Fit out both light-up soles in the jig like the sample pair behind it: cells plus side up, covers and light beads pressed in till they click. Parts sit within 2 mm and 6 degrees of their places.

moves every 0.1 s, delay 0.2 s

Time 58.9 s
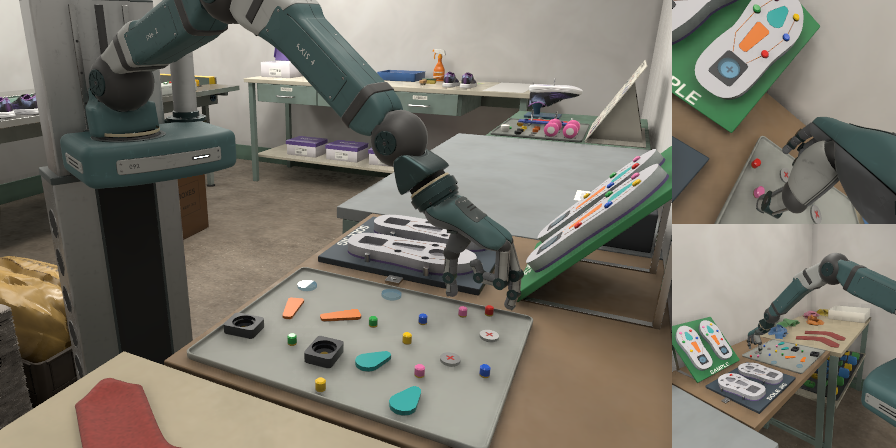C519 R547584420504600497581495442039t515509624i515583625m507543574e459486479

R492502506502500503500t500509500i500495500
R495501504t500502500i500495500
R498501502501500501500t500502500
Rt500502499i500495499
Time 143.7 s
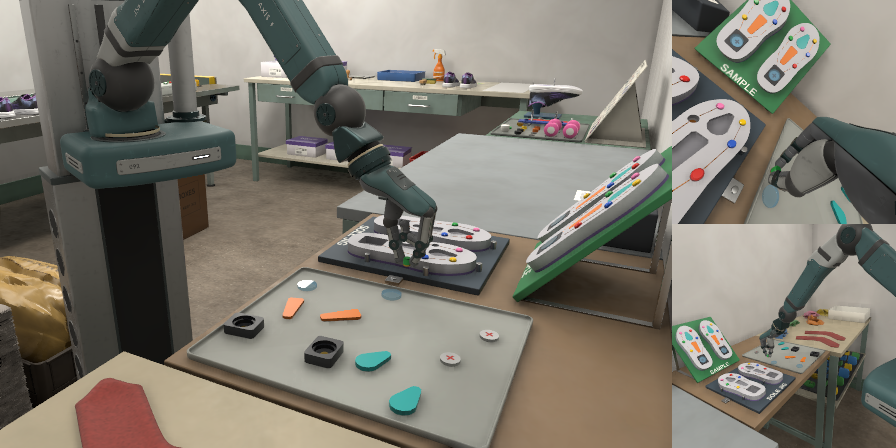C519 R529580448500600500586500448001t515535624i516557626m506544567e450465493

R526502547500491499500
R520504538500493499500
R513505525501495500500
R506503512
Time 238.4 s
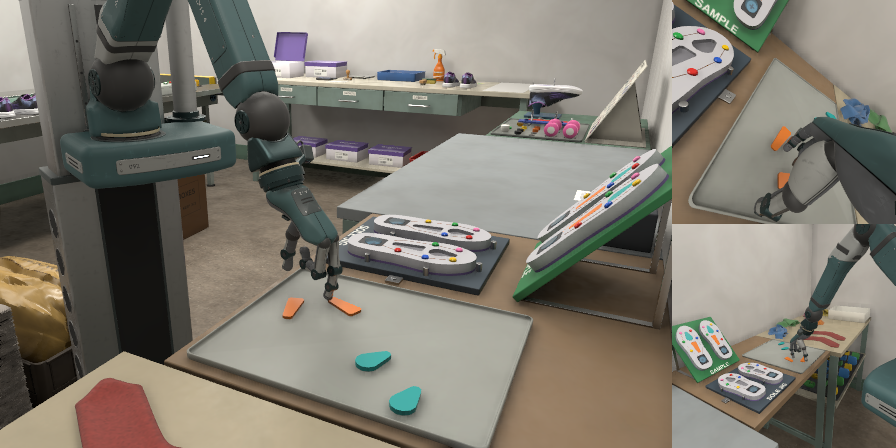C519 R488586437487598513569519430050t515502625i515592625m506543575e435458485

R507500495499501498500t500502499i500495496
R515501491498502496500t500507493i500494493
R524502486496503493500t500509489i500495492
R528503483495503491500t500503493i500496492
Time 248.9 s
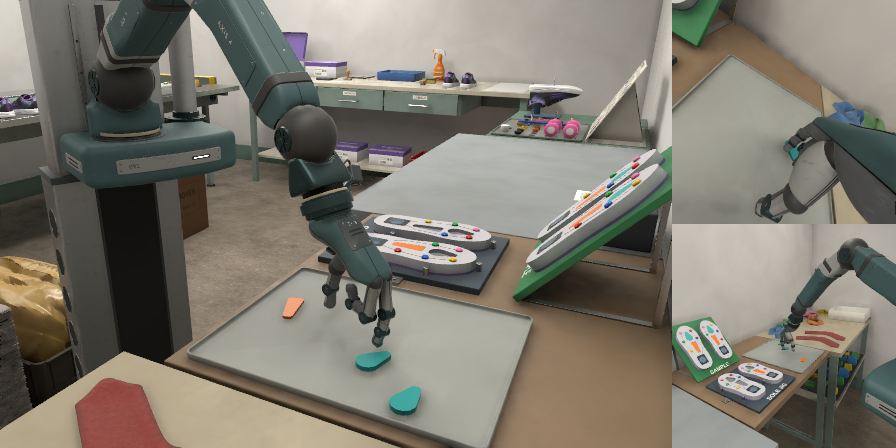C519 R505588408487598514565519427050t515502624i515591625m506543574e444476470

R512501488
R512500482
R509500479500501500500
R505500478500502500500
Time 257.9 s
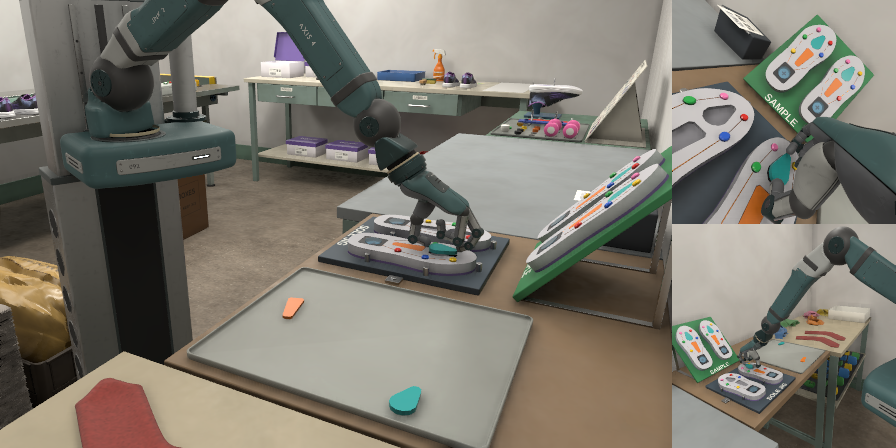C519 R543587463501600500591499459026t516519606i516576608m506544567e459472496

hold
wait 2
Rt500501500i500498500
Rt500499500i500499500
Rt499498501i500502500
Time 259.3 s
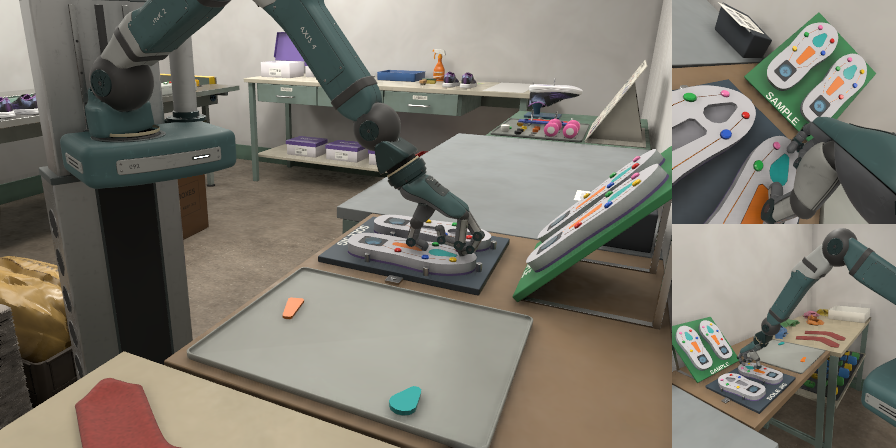C519 R543588463501600500591499459031t516515607i516579608m506544571e459472496

hold
Rm500500502
hold
hold
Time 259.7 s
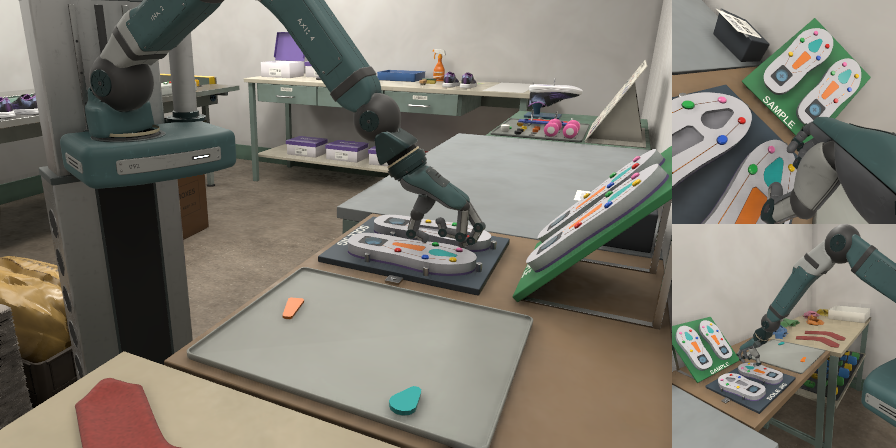C519 R543585463501600500591499459031t516515607i516579608m506544573e457470497

R493493498500501500500t500495509i499508514
R484487495500502501500t500490515i500509517
R469488490501504502500t499490515i500507513
R456494486502506503500t501493508i500504504
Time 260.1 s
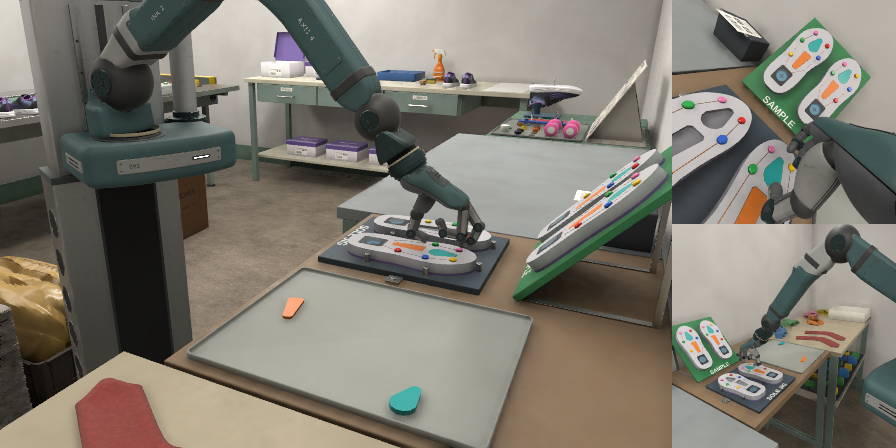C519 R542583462501600500591499458036t516513613i515585617m506543574e455468497

R449498483502507504500i500502501
R447499482502508504500t500498501
R447500482502508504500
R447500482502508505500
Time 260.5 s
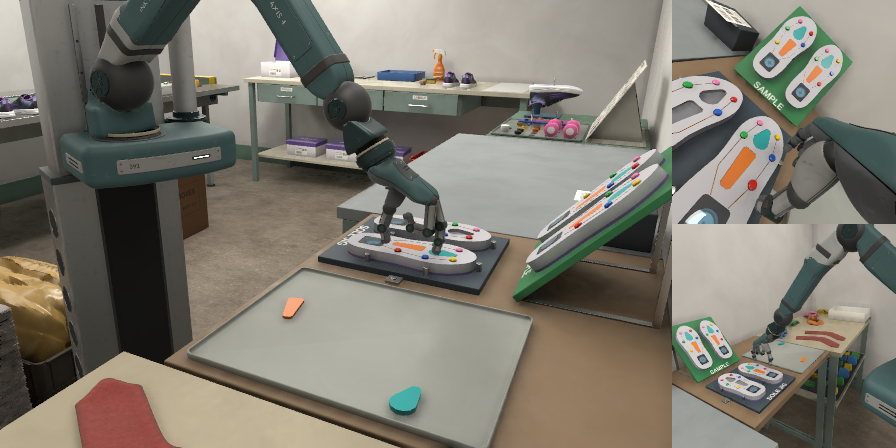C519 R524581457497600502587504451048t517504624i515591625m506543574e446460495

R447500482503509505500
R447500482503510504500
R447500481503510504500
R447500481503510504500
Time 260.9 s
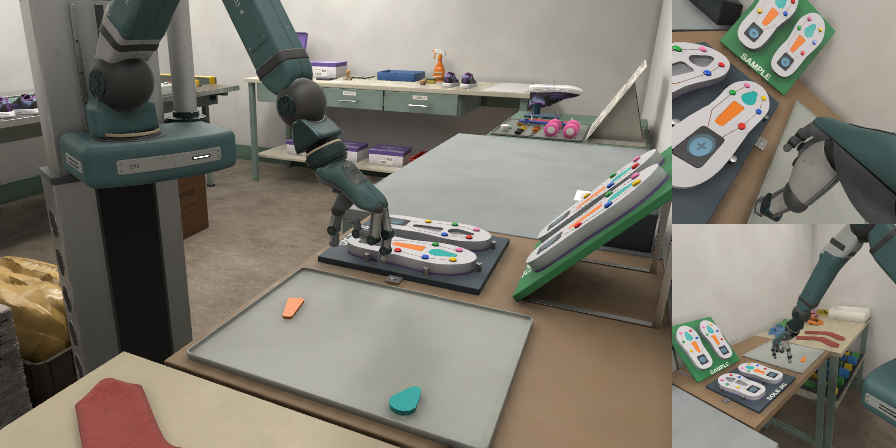C519 R502581450492599507580510440050t515502625i515591625m506543574e437455493

R447502481503511504500
R450504483503511503500
R461509486502509502500
R474514490501506502500
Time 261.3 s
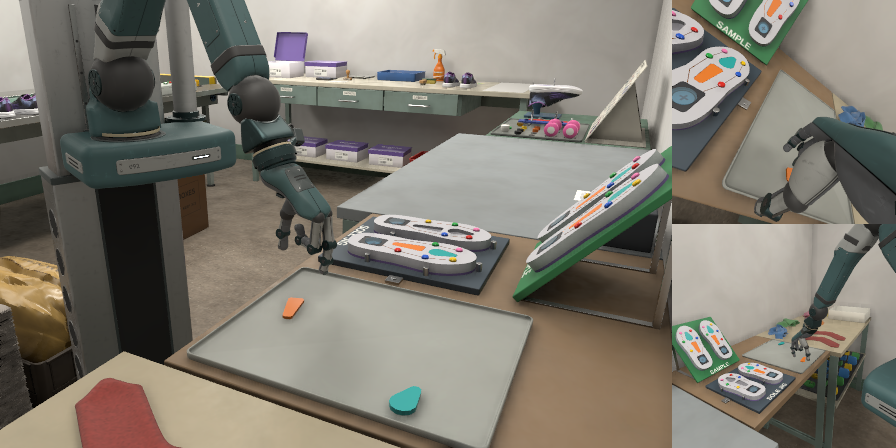C519 R481581444489599512569516430050t515502625i515591625m506543574e428452490

R486511494
hold
R498500499
hold
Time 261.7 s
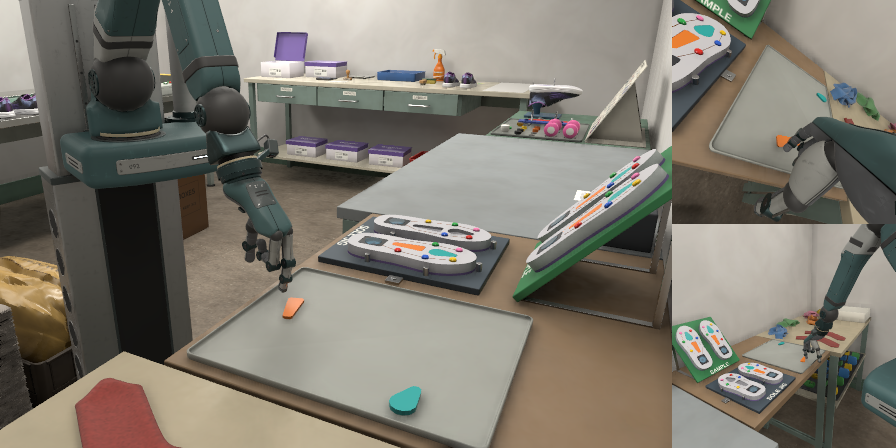C519 R472585441488598515563519425050t515502625i515591625m506543574e427453487

hold
hold
R500506500
R501512500
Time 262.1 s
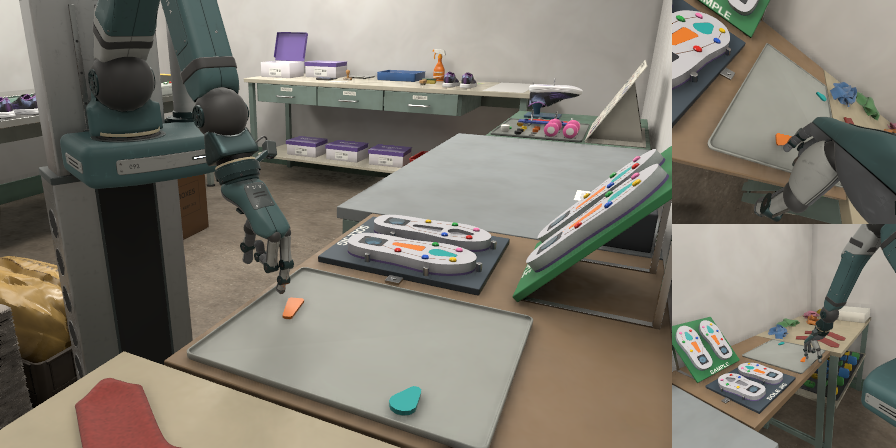C519 R472585441488598514564519425050t515502625i515591625m506543574e427453487

R502511500
R504505500500499500500
R510501501500498500500
R516501500500497500500
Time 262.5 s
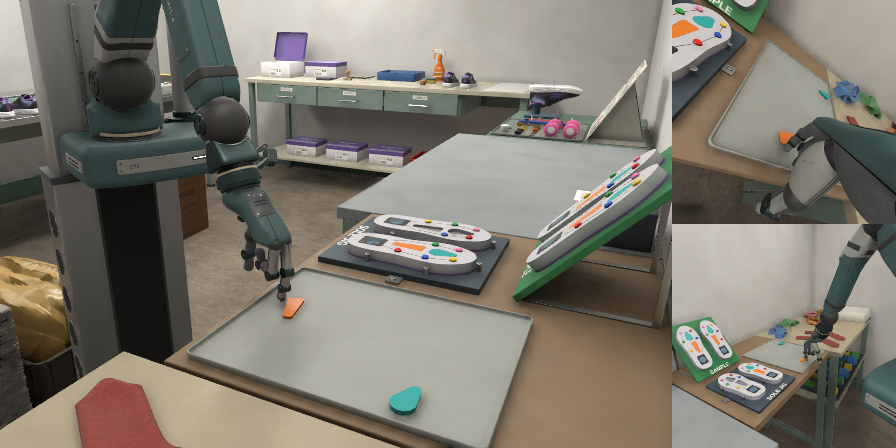C519 R472589441488598514564519425050t515502625i515591625m506543574e429455485

R521501497500497500500
R523500493500497500500
R522500489500498500500
R520500485
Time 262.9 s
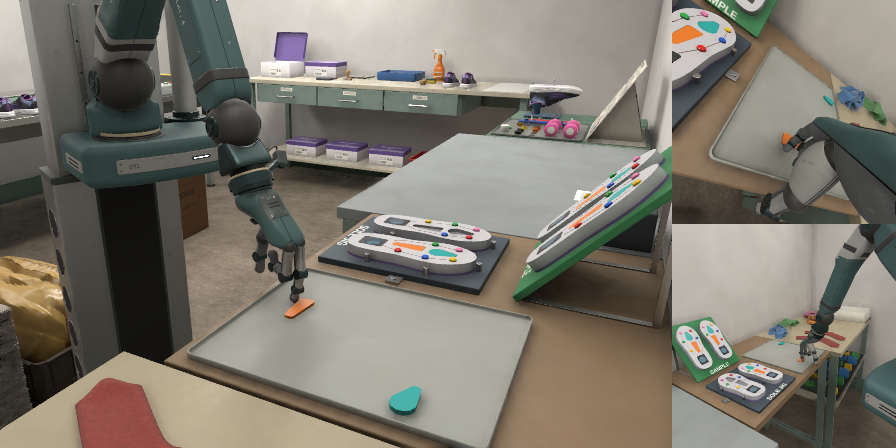C519 R479589440487598514567519428050t515502625i515591625m506543574e433457484

R516500482i500501500
R513500479500501500500
R508500477500502500500
R504500476500503500500
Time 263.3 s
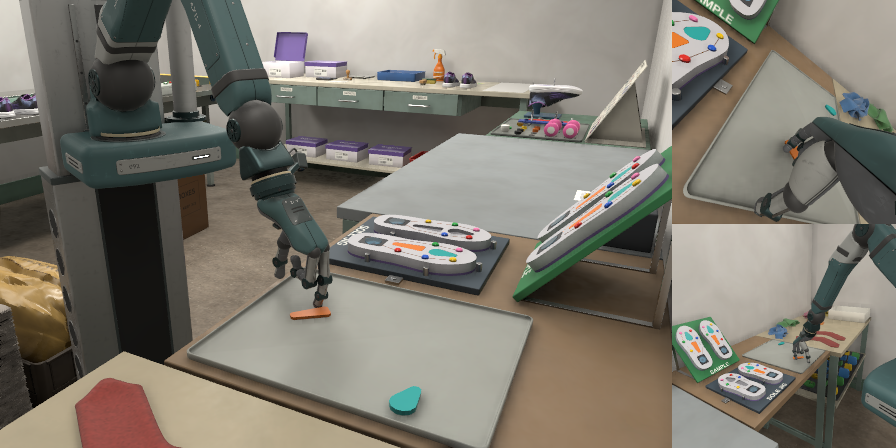C519 R487589433487598514567519429050t515502625i515591625m506543574e436461481

R499500477500504500500
R495500479
R496500487499502500500
hold
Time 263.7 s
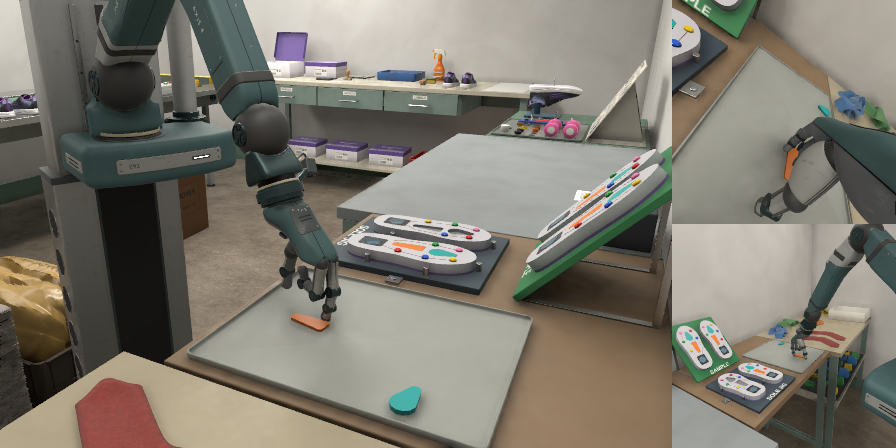C519 R488589424487598515564520426050t515502625i515591625m506543574e436464477

R499500499
hold
hold
hold
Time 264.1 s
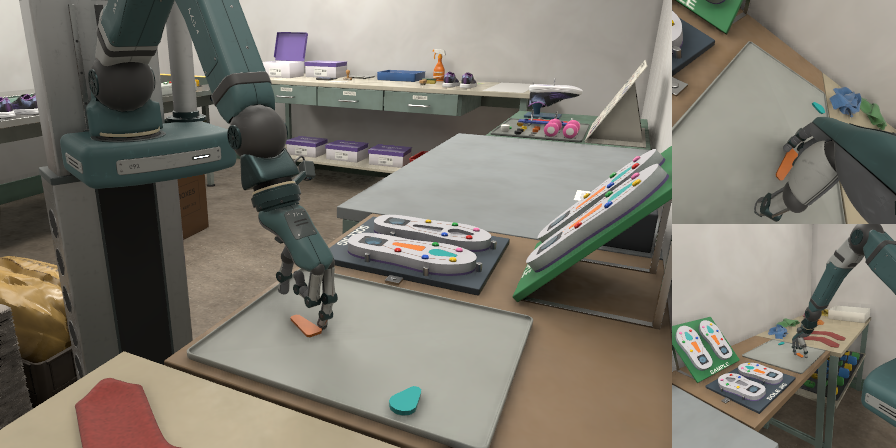C519 R487589422488598514564519425050t515502625i515591625m506543574e436464477

R501500497
R502500495500501500500
R500500493
R497500493500502500500
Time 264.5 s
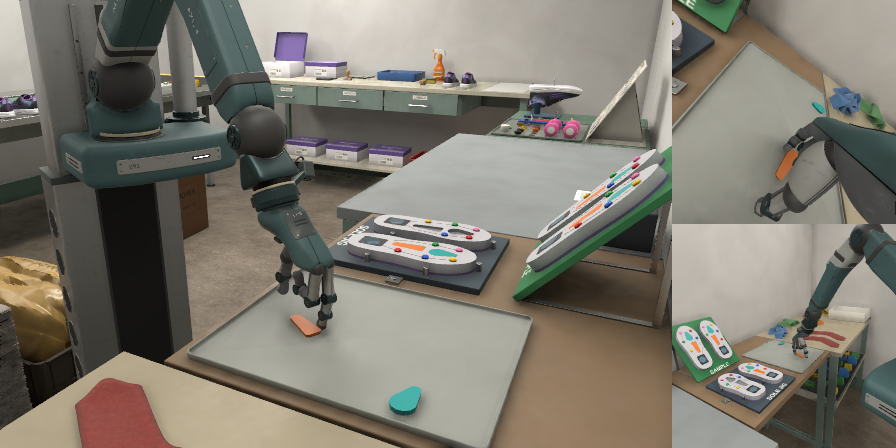C519 R488589421488598514563519425050t515502625i515591625m506543574e436465476

R496500495
R498499498
R500494501
R501490501
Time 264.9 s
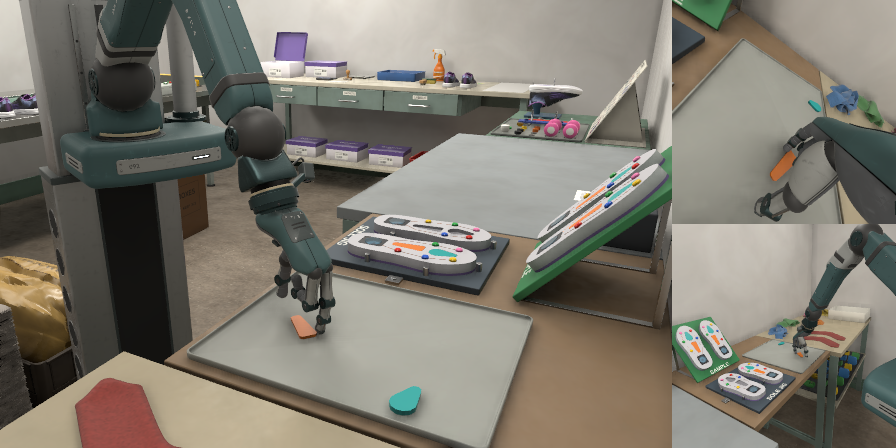C519 R487589419488598515562519424050t515502625i515591625m506543574e436465476

R501491501
hold
hold
hold
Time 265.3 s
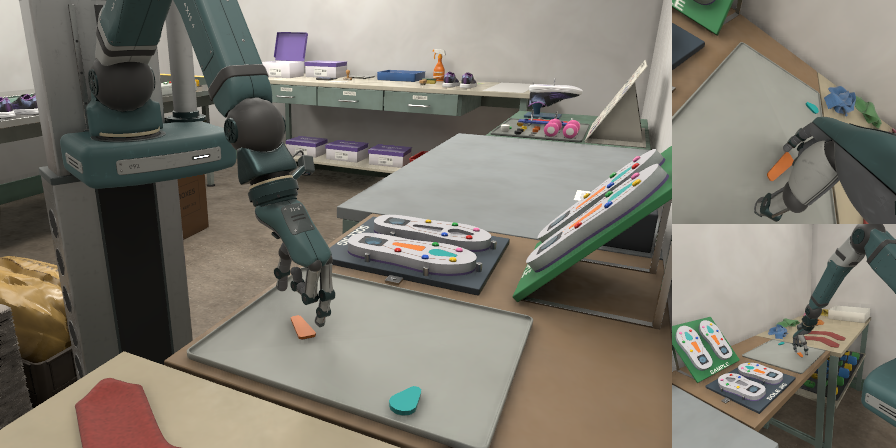C519 R487586419488598515562519424050t515502625i515591625m506543574e435463477

R499500498499503498500t500504497i500494493
R499500495499507495500t500509490
R499500493499512492500t500507490i500495492
R499500492499515490500t500502494i500497493
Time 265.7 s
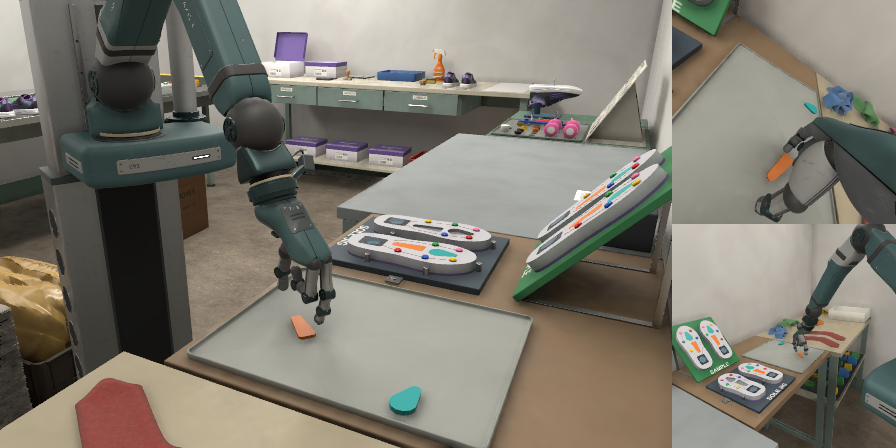C519 R487586418492599514559516421042t516507622i515585620m506543574e435463477

R499501491499516489500t500502498i500498500
R498503491499515489500t500511498i501489498m500500498
R498509493499512491500t500504498i500497499m501500500
R499513495499508493500t500508498i501491497m500500498
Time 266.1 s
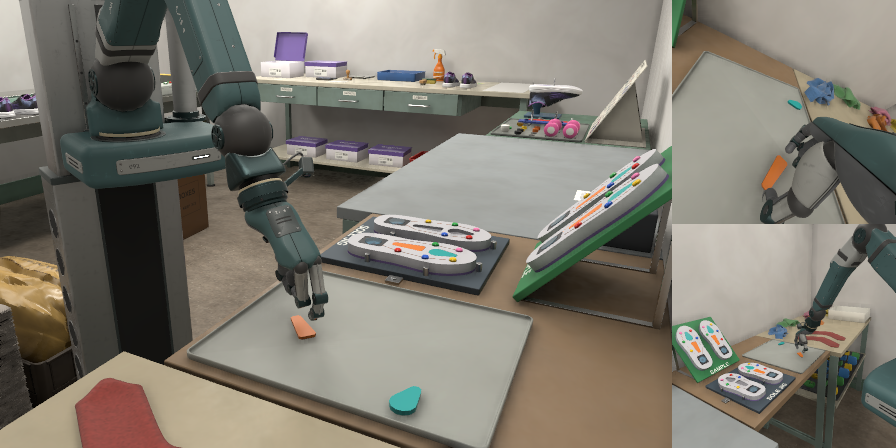C519 R487586415510599513543508410033t515513615i515580616m506544574e433464476

R500510498t501512497i501489496m500500497
R500504499
Rt500491500i499510501m500500502
Rt499486500i498515501
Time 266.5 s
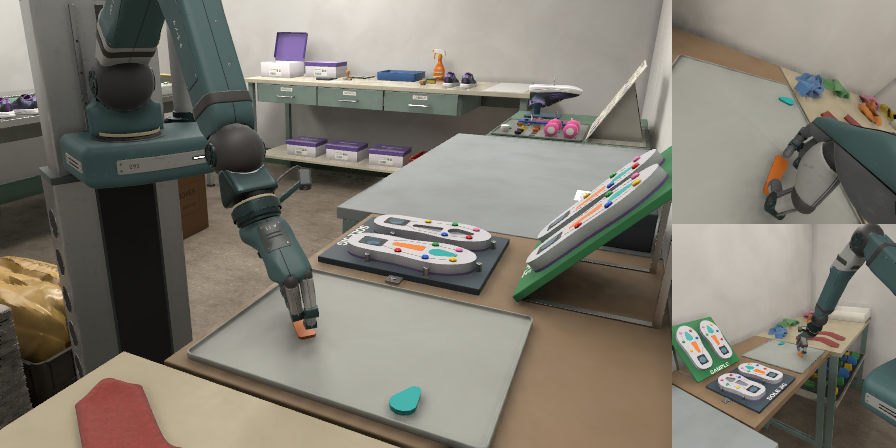C519 R488590414517598512537505407014t516526612i517567612m506544571e434466474

hold
hold
R499505501
R499510502
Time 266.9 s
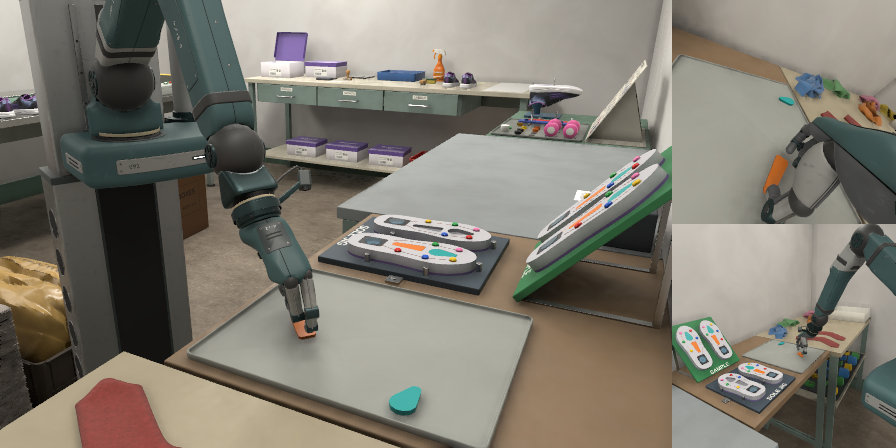C519 R488590414516598512537505407035t515513612i515582613m506544574e434466474

R499512501
R500510500
R500506500
hold
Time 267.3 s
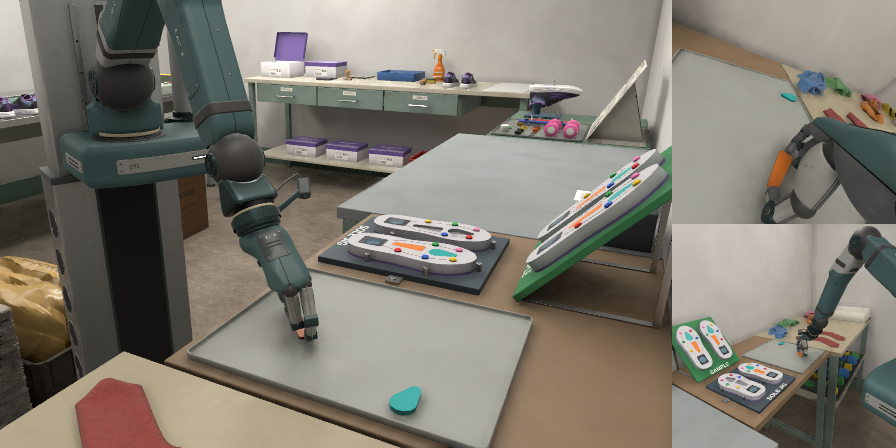C519 R487594414517598511537505407035t515512612i515582612m506544574e436468472

hold
Rt501505495i501495496
hold
hold
Rt499500502i500499501
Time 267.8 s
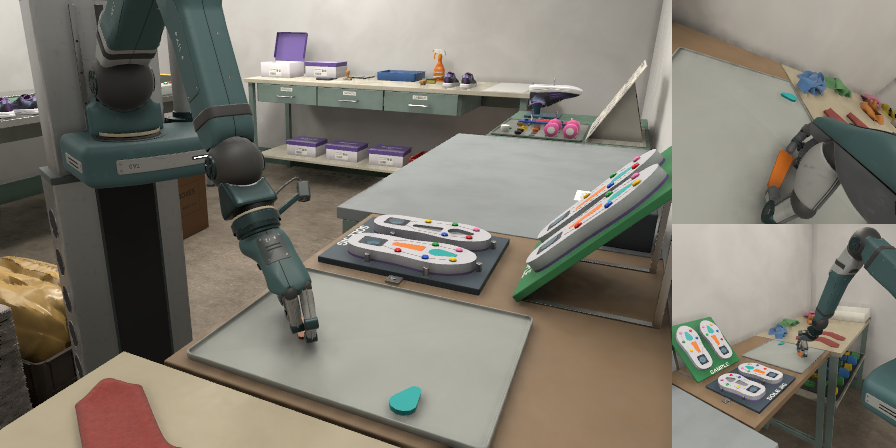C519 R487595414517598511537504407032t516514609i515579610m506544574e436469472

Rt499502502i500496501m500500498
Rt499503502i500495501m500500497
Rt500504499i501496498m500500497
Rm500500497
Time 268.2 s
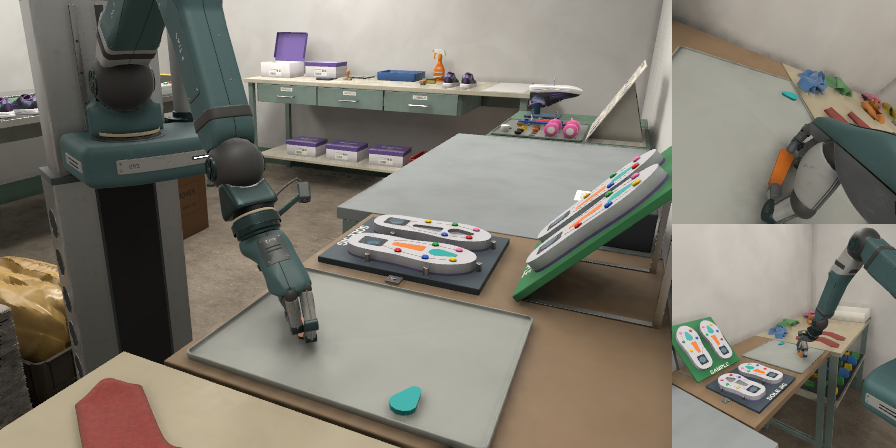C519 R487594414516598511537505407031t515515610i515579610m506544573e436468472

hold
Ri500496499
Rt500505499m500500498
R500498500
R500492500t501506499i501495499m500500498
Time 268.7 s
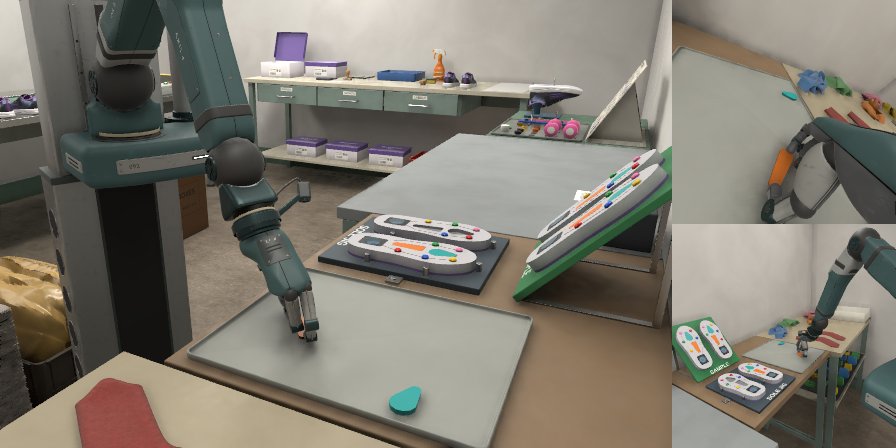C519 R487595414516598512537505407031t515515609i516579608m506544569e436468472

R503482504
R508471512500498500500t501507498i501493498m500501498
R516472524500494500500
R526483537500490501500t500509498i501492498m500501498
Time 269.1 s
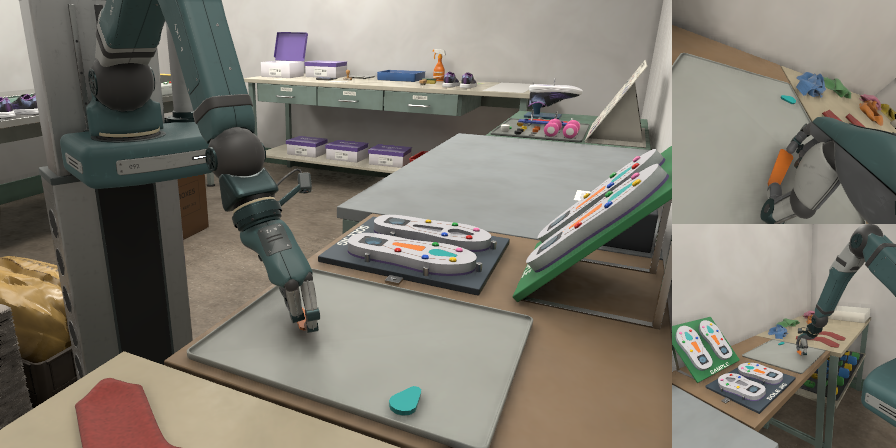C519 R489588416517598512538505408031t516515609i516579609m506544567e434464475

R533495546500488501500
R536499549500487500500t500510498i501491498m500500498
R536499550499487500500
R535500551500486500500
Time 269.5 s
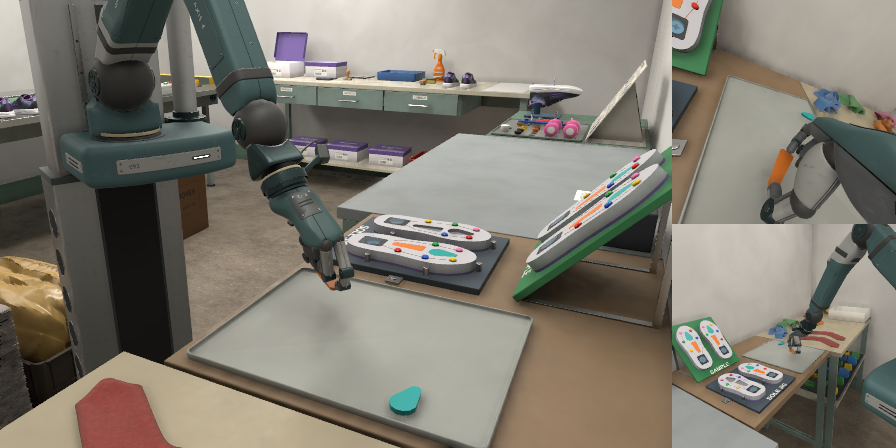C519 R502584435513598514554505416032t516515609i516579609m506545564e437460484

R536500552500486500500
R536500551500487500500
R536500551500487500500
R536500552500487500500
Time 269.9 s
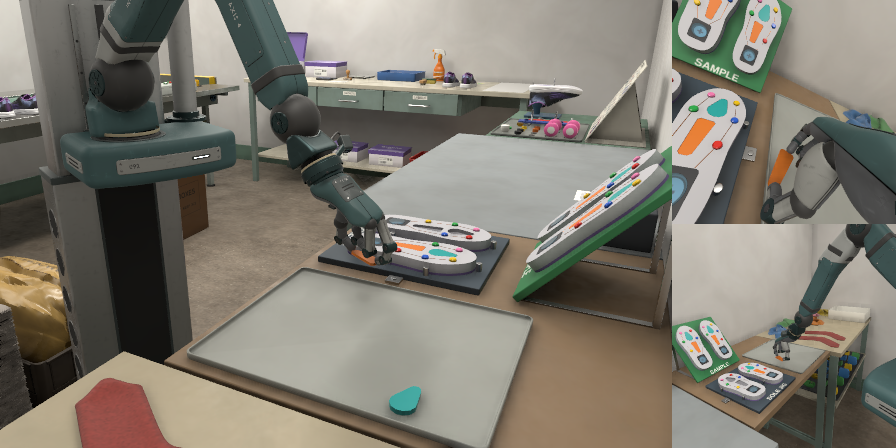C519 R514584453510598515567504426032t516515609i516579609m506545564e443460492

R536500552500487500500
R536500552500487500500
R535500551500487500500
R535500551500487500500
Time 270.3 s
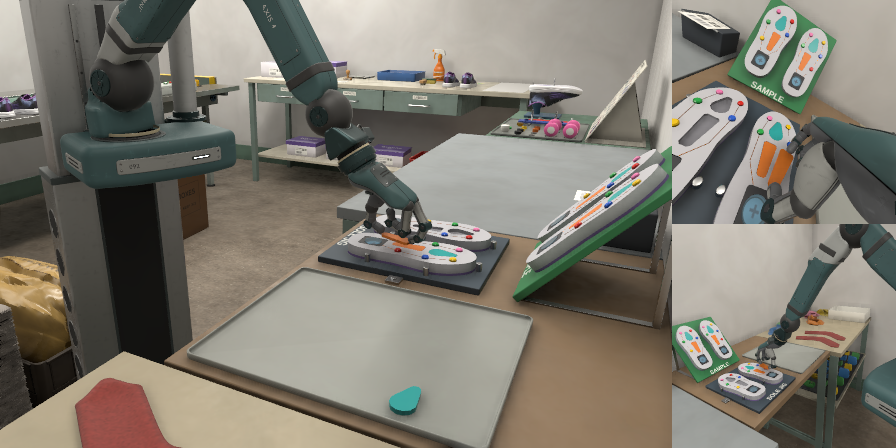C519 R528584473507598516580504440032t516515609i516579609m506545564e450461500

R530502546500489500500
R524505537500492500500
R515506524500495500500
R507504512
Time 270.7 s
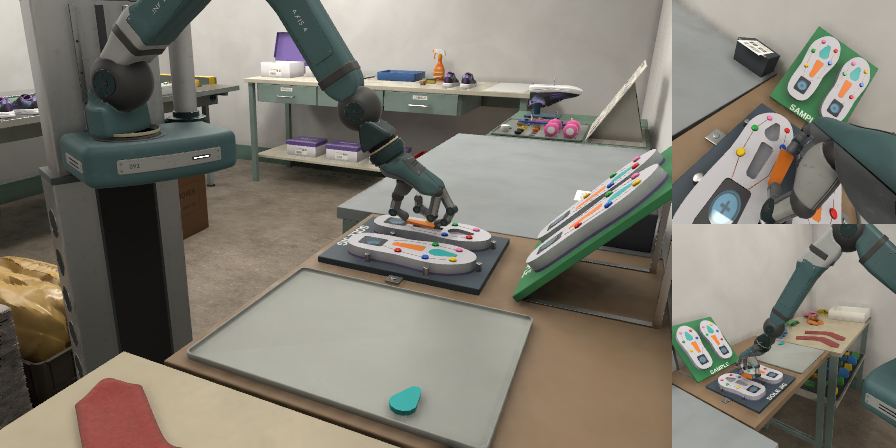C519 R540585491504599517588505453032t516515609i516579609m506545564e456465507

R502501504500499499500
hold
hold
hold
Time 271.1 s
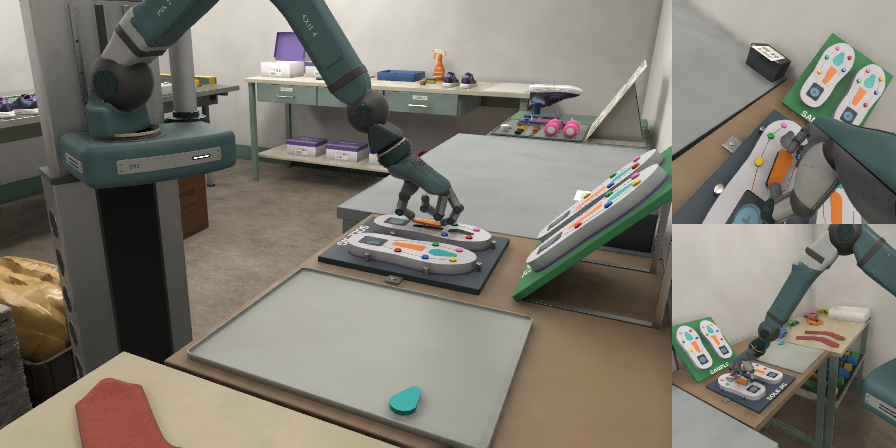C519 R542586494504599517589504455032t516515609i516579609m506545564e457466509

R500501500
R500503499499499499500
R501504499
R500504499
R500503500
R500503500
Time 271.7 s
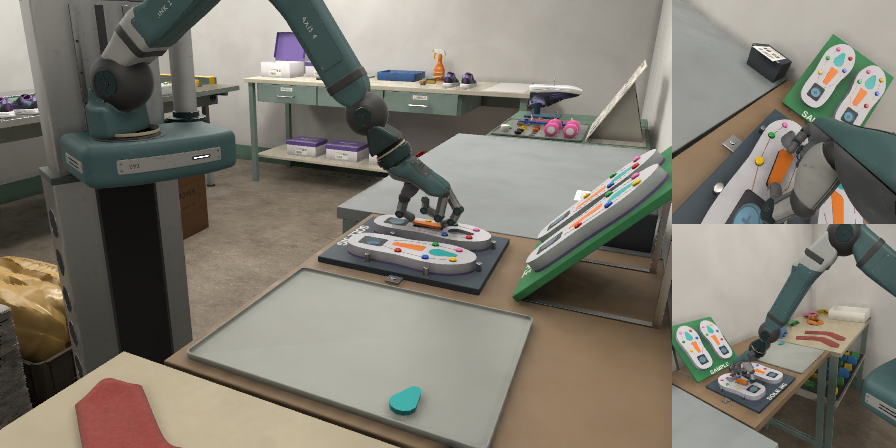C519 R542587494505599516590503456032t516515609i516579609m506545564e458466508

R500502500
hold
hold
Rt500507499i501493499m500500499
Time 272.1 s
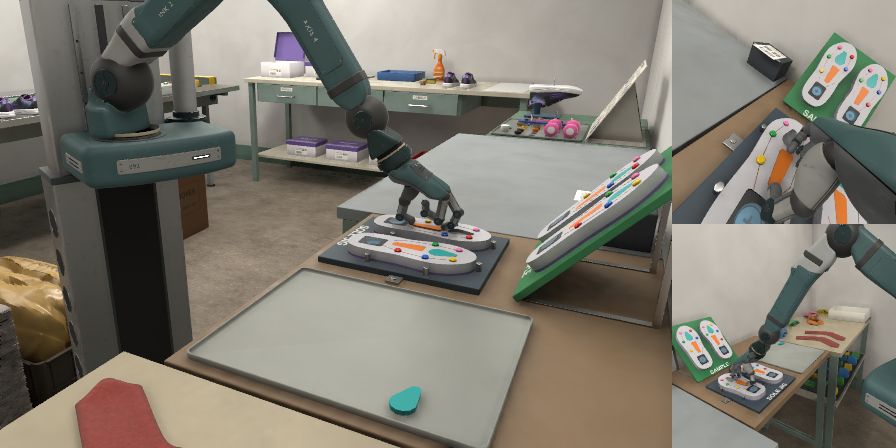C519 R542588494505599516590503456032t516515609i516579609m506545564e458467508

R500500500t500503500i500498500
Rt500499502i500501502m500500501
Rt500497504i500503505m500500501
hold
Rt499497502
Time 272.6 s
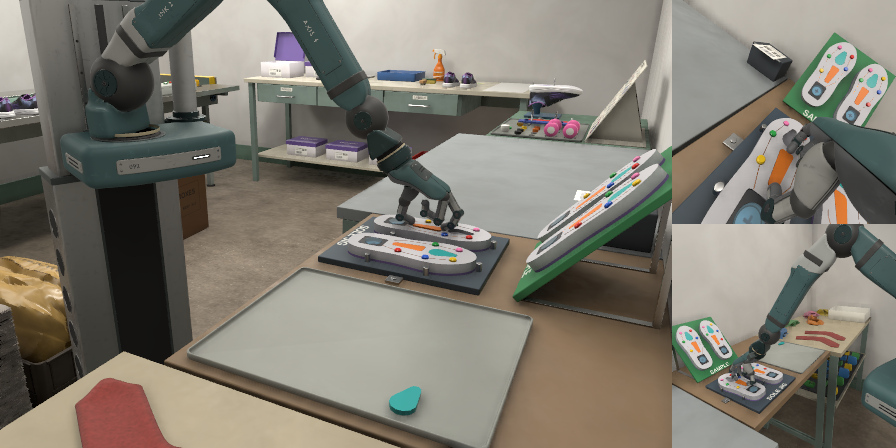C519 R542588494505599516590503456032t516515610i516579610m506545564e458467508

Rt498497502i499504502
Rt498497502i499505502
R500503500
R499497500t498496502i499506502
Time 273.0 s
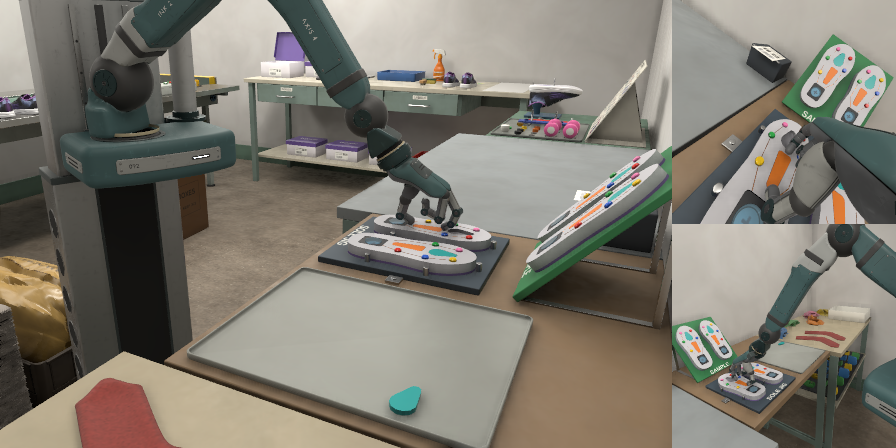C519 R542587494505599516590502456034t516513613i515580613m506545564e458467508

R499491501
R500491501t501498501
Rt501500499i500499499m500499504
Rm500499507
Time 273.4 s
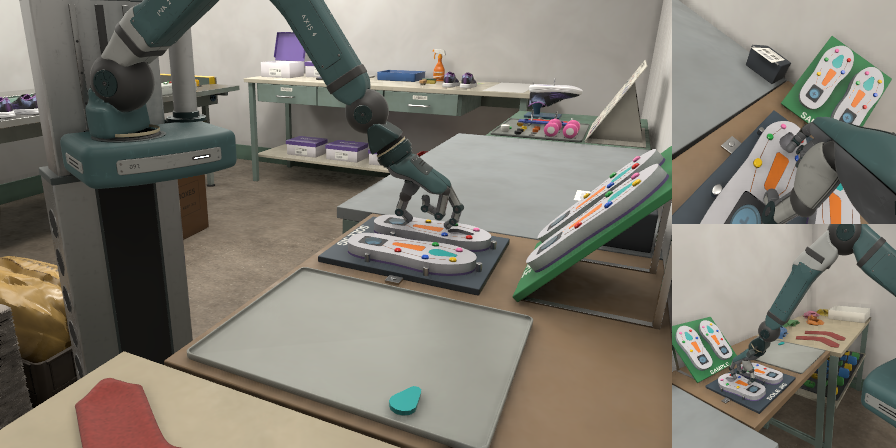C519 R542584494505599516590503456040t514510615i515585615m506545564e457465509

Rt500501499m500499507
R499499499t500499503i500503506m500500506
R498493492500501500500t500494510i500508512
R496488483499502501500
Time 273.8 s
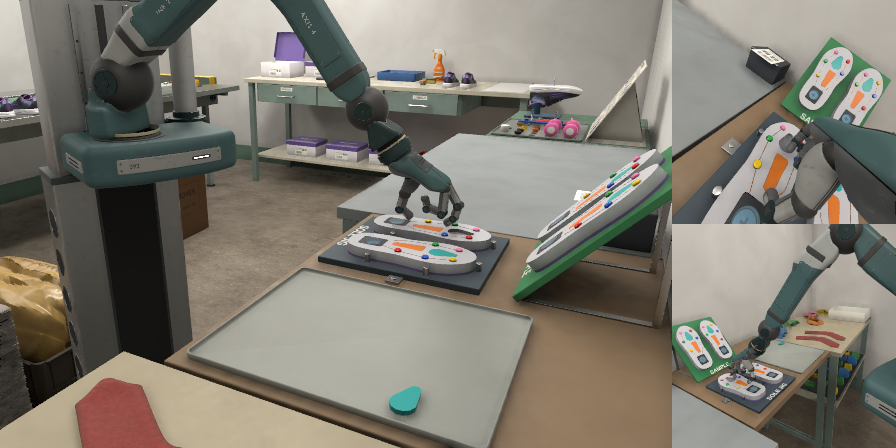C519 R542584494505599516590503456038t515510614i515584616m506543572e456465509

R492489468499504502500m500500501
R489495455499506502500t502498502
R488499447499508503500t502498501
R487500445499508503500
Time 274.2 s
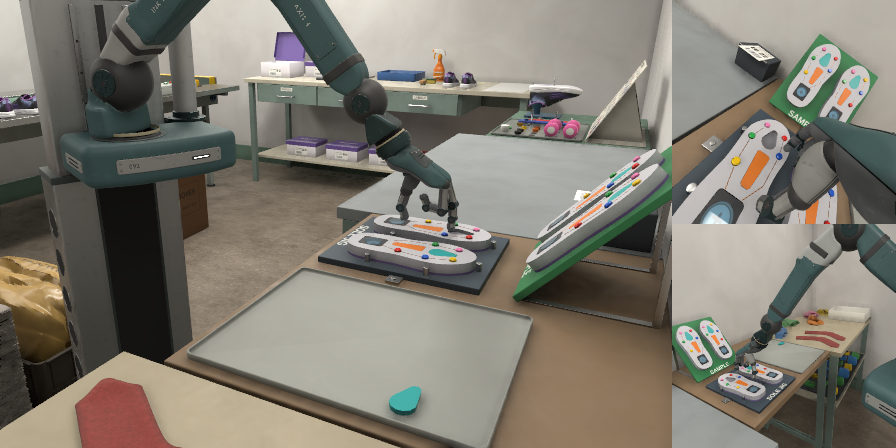C519 R539581482503599514587504451048t516504624i515592626m506544574e454463504

R486500445499507503500t498499500
R486500444499507503500
R486500444499507503500
R486500444499507503500
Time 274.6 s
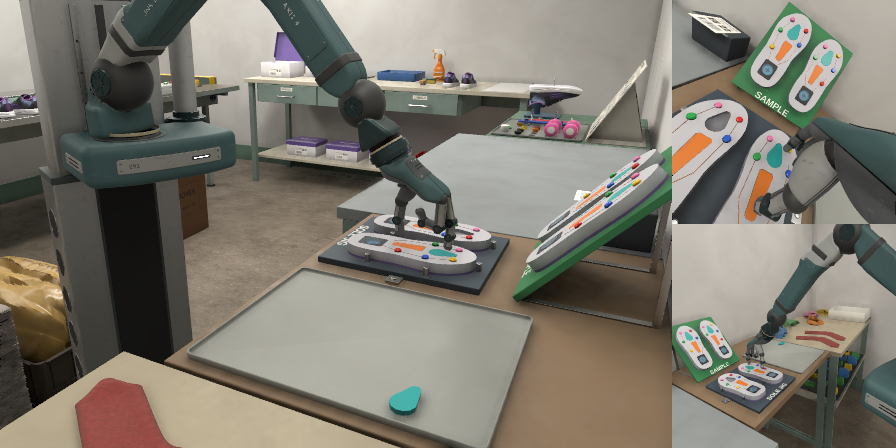C519 R534581460501599513581507442050t516503624i515591626m506543574e452465496

R486500444499506503500
R486500444499506503500
R486500444500506503500
R486500444500506503500
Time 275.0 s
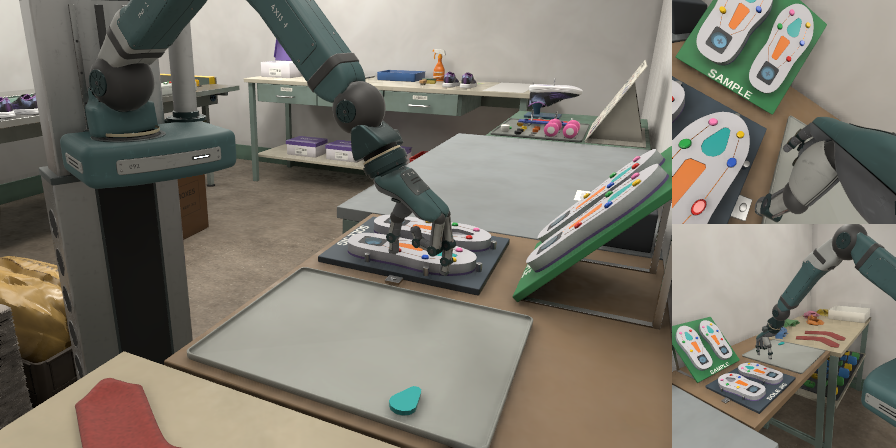C519 R529581438497599512575510434049t515503624i515591626m506543574e451469486

R486500444500506503500
R486500445500505503500
R486500445500505503500
R486500445500505502500
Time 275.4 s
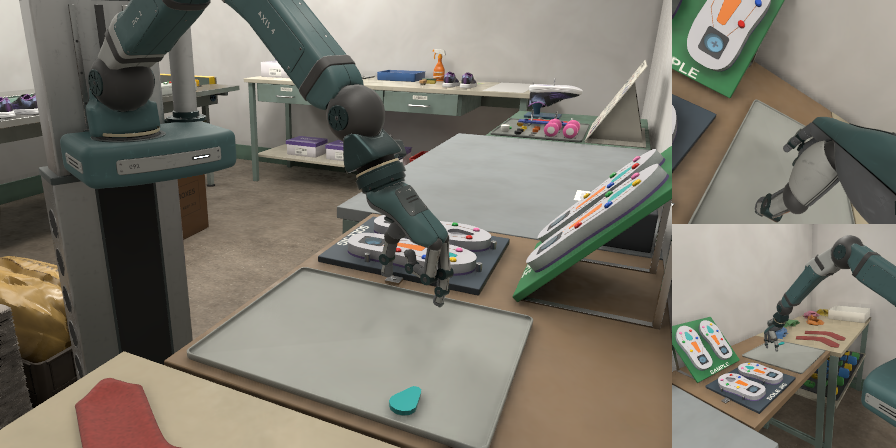C519 R524581416494599513568514428049t515503624i515591626m506543574e449476476

R486500445500504502500
R486500445500504503500
R486502446500504503500
R487504449500503502500
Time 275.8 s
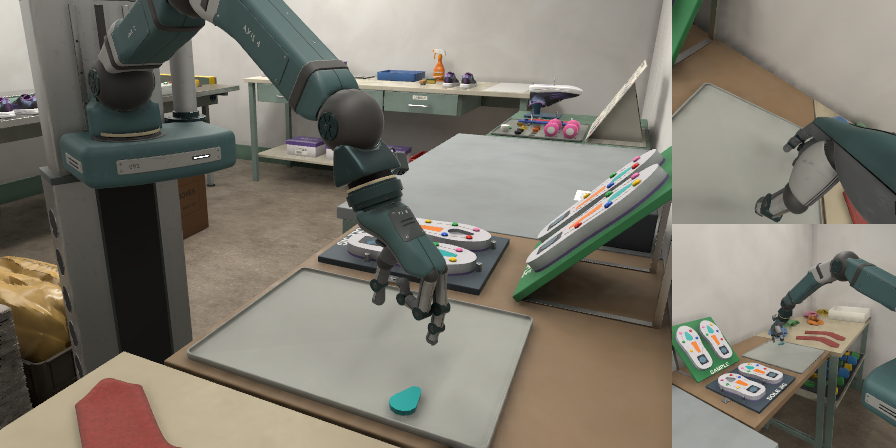C519 R518581391490598515562518424049t515503624i515591626m506543574e448488466

R490509460500502501500
R493513474500502501500
R497510487
R499504495
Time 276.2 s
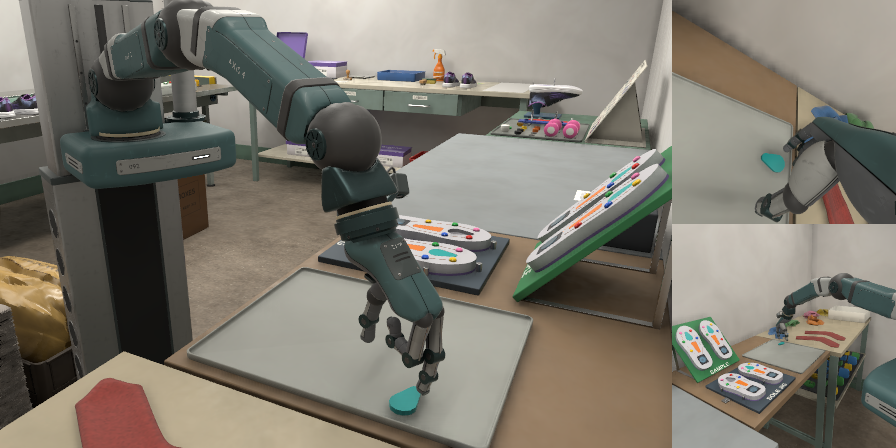C519 R514585376488598516559520422049t515503624i515591626m506543574e448506457

hold
hold
hold
R500506500
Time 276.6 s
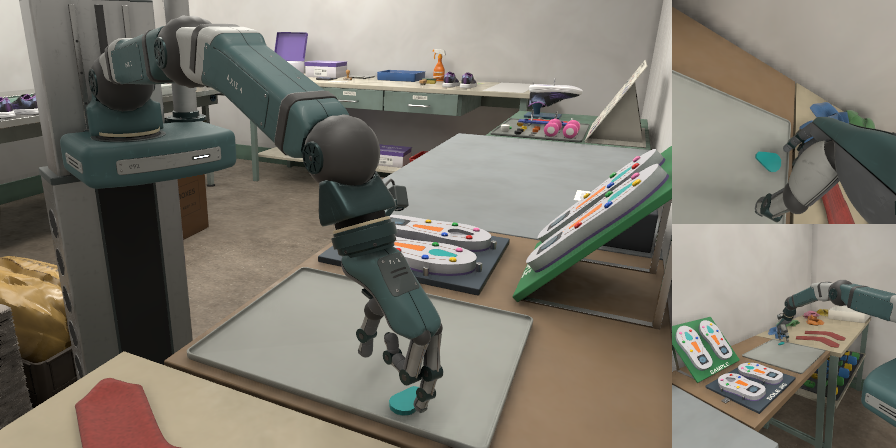C519 R514585376488598515559519422049t515503624i515591626m506543574e448508457

R500511500
R499511501
R499505503
R496501509
R494501516500499500500i500500499
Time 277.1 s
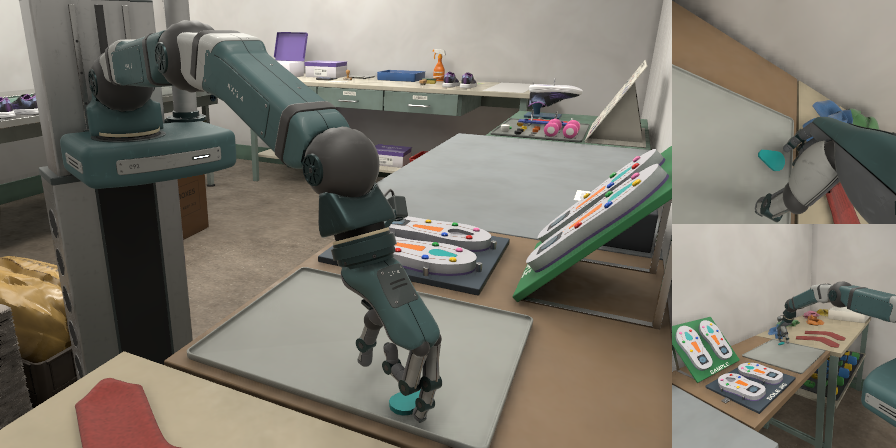C519 R514589376488598515559519422050t515503624i515591626m506543574e448509457

R493500521
R493500523500498500500i501499500
R495500522i501499500
R496500520
